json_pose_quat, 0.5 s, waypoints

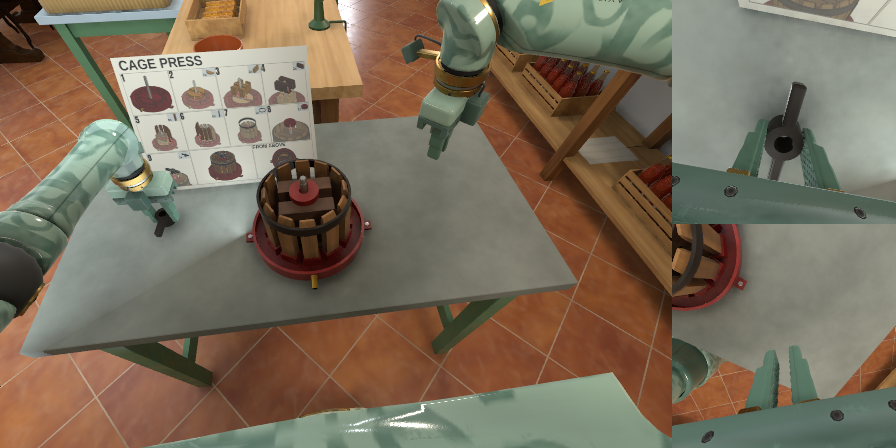R 503 -237 242, 6 -8 -100, 70 -71 10, 13. L 590 323 32, 0 0 -100, -6 -100 0, 34. Base. Camera 122 -9 592, 57 -8 -82, -13 -99 0
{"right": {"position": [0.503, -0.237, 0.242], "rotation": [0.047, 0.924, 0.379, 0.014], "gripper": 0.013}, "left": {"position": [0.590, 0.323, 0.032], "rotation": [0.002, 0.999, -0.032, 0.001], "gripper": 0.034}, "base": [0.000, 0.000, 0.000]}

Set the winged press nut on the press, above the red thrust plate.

{"left": {"position": [0.569, 0.225, 0.131], "rotation": [0.001, 0.963, 0.270, 0.000], "gripper": 0.024}}
